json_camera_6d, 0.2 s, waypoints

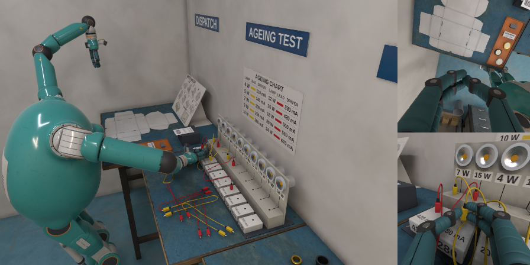R 33 97 1497, 73 -30 61, 67 14 -73, 6, tips 0 -11 144, 12 12 146, -12 12 147. L -604 -402 1635, 4 89 45, 54 36 -76, 0, tips 0 6 145, 12 -3 146, -12 -3 146. Base. Camera 824, -3 -89 -45
{"right": {"position": [0.033, 0.097, 1.497], "rotation": [-0.136, -0.944, -0.300, 0.670, 0.135, -0.730], "gripper": 0.006, "thumb": [0.000, -0.011, 0.144], "index": [0.012, 0.012, 0.146], "middle": [-0.012, 0.012, 0.147]}, "left": {"position": [-0.604, -0.402, 1.635], "rotation": [0.839, -0.272, 0.470, 0.542, 0.362, -0.758], "gripper": 0.000, "thumb": [0.000, 0.006, 0.145], "index": [0.012, -0.003, 0.146], "middle": [-0.012, -0.003, 0.146]}, "base": [0.000, 0.000, 0.000]}

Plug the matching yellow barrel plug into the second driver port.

{"right": {"position": [0.033, 0.098, 1.497], "rotation": [-0.127, -0.946, -0.298, 0.669, 0.140, -0.730], "gripper": 0.000, "thumb": [0.000, -0.002, 0.140], "index": [0.012, 0.005, 0.143], "middle": [-0.012, 0.002, 0.143]}, "left": {"position": [-0.604, -0.402, 1.635], "rotation": [0.840, -0.271, 0.470, 0.541, 0.361, -0.759], "gripper": 0.000, "thumb": [0.000, 0.005, 0.144], "index": [0.012, -0.002, 0.146], "middle": [-0.012, -0.002, 0.146]}, "base": [-0.001, 0.000, -0.001]}
